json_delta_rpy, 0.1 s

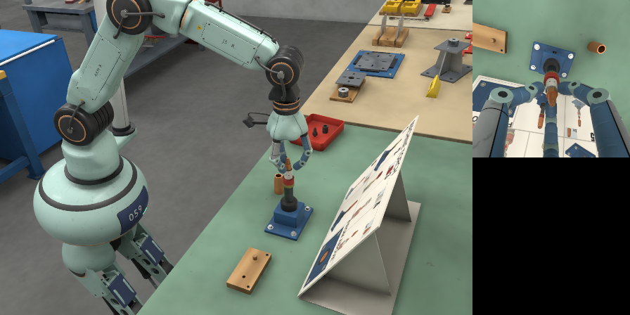R 529 50 187, 0 0 -100, 34 94 0, 23, tips 0 -20 146, 16 9 146, -17 10 146. Base. Camera 802 -795 803, -36 75 -55, 92 38 -9

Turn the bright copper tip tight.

{"arm": {"rotation": {"roll": 0.0, "pitch": 0.0, "yaw": 11.9}}}
